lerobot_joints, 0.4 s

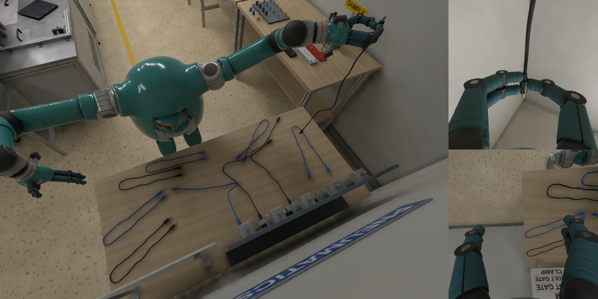R joints -12 99 57 108 110 -113 -64, 315 -464 255, 0 0 -100, 0 100 0, 126, tips 0 -75 146, 12 74 147, -12 74 147. L joints 94 110 -33 107 24 -93 -36, 400 620 634, 46 88 14, -89 46 2, 5, tips 0 13 130, 12 -7 131, -12 -11 131. Torso joints 449. Base. Camera 750 -22 974, -42 20 -88, 40 92 2
{"right_j1.pos": -12.3, "right_j2.pos": 99.5, "right_j3.pos": 57.2, "right_j4.pos": 108.3, "right_j5.pos": 109.6, "right_j6.pos": -113.2, "right_j7.pos": -64.0, "right_grip.pos": 100, "right_thumb_x.pos": 0.0, "right_thumb_y.pos": -74.9, "right_thumb_z.pos": 145.6, "right_index_x.pos": 11.5, "right_index_y.pos": 73.6, "right_index_z.pos": 146.7, "right_middle_x.pos": -11.5, "right_middle_y.pos": 73.6, "right_middle_z.pos": 146.7, "left_j1.pos": 94.4, "left_j2.pos": 110.4, "left_j3.pos": -33.5, "left_j4.pos": 107.0, "left_j5.pos": 23.5, "left_j6.pos": -92.9, "left_j7.pos": -35.8, "left_grip.pos": 4, "left_thumb_x.pos": 0.0, "left_thumb_y.pos": 13.4, "left_thumb_z.pos": 129.9, "left_index_x.pos": 11.5, "left_index_y.pos": -7.5, "left_index_z.pos": 131.0, "left_middle_x.pos": -11.5, "left_middle_y.pos": -11.0, "left_middle_z.pos": 131.1, "t1.pos": 448.8, "forward.pos": 0.0, "left.pos": 0.0, "turn_left.pos": 0.0}

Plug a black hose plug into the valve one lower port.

{"right_j1.pos": -12.3, "right_j2.pos": 99.5, "right_j3.pos": 57.2, "right_j4.pos": 108.3, "right_j5.pos": 109.6, "right_j6.pos": -113.2, "right_j7.pos": -64.0, "right_grip.pos": 100, "right_thumb_x.pos": 0.0, "right_thumb_y.pos": -74.9, "right_thumb_z.pos": 145.6, "right_index_x.pos": 11.5, "right_index_y.pos": 73.6, "right_index_z.pos": 146.8, "right_middle_x.pos": -11.5, "right_middle_y.pos": 73.6, "right_middle_z.pos": 146.8, "left_j1.pos": 94.4, "left_j2.pos": 110.4, "left_j3.pos": -33.5, "left_j4.pos": 106.9, "left_j5.pos": 23.5, "left_j6.pos": -92.9, "left_j7.pos": -35.8, "left_grip.pos": 0, "left_thumb_x.pos": 0.0, "left_thumb_y.pos": 2.3, "left_thumb_z.pos": 122.8, "left_index_x.pos": 11.5, "left_index_y.pos": 2.5, "left_index_z.pos": 125.0, "left_middle_x.pos": -11.5, "left_middle_y.pos": -1.1, "left_middle_z.pos": 125.4, "t1.pos": 448.8, "forward.pos": 0.1, "left.pos": 0.0, "turn_left.pos": 0.0}
